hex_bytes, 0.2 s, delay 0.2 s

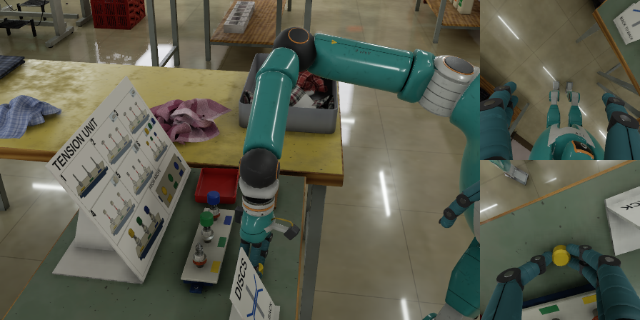R 37 714 758, 0 100 0, -43 0 -90, 19, tips 0 -18 145, 12 17 146, -12 18 146. L 349 449 517, 0 100 0, -63 0 77, 126, tips 0 75 145, 12 -74 147, -12 -74 147. Camera 734, 0 52 85, 100 0 0

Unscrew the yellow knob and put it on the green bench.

8008008007F97FC82DDC480076582F800864823800867825800800800800800800000800800800800800800800800800
